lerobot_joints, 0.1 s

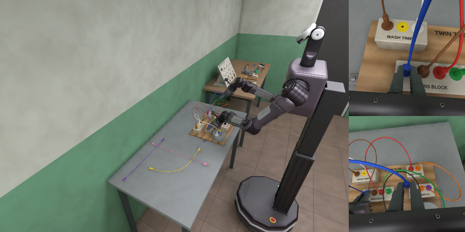R joints 6 6 -9 109 -1 -76 12, 579 -185 278, 62 0 -79, 1 -100 0, 11. L joints 32 6 -66 57 6 -50 62, 600 5 59, 62 2 -78, 2 -100 -1, 11. Torso joints 910. Base. Camera 123 1290 1095, 45 -70 -56, -85 -52 -4
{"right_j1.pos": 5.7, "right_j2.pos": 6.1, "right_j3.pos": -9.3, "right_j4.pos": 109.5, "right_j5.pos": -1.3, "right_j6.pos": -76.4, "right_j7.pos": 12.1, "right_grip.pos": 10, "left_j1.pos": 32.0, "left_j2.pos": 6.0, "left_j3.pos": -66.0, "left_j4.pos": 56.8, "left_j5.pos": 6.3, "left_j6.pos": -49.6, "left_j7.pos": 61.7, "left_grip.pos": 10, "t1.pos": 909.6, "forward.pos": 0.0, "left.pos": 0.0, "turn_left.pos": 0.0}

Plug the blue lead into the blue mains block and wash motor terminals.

{"right_j1.pos": 6.0, "right_j2.pos": 5.9, "right_j3.pos": -9.1, "right_j4.pos": 109.1, "right_j5.pos": -1.5, "right_j6.pos": -76.5, "right_j7.pos": 12.0, "right_grip.pos": 5, "left_j1.pos": 32.0, "left_j2.pos": 5.0, "left_j3.pos": -65.0, "left_j4.pos": 54.6, "left_j5.pos": 4.4, "left_j6.pos": -49.0, "left_j7.pos": 61.7, "left_grip.pos": 0, "t1.pos": 908.8, "forward.pos": 0.1, "left.pos": -0.1, "turn_left.pos": 0.0}
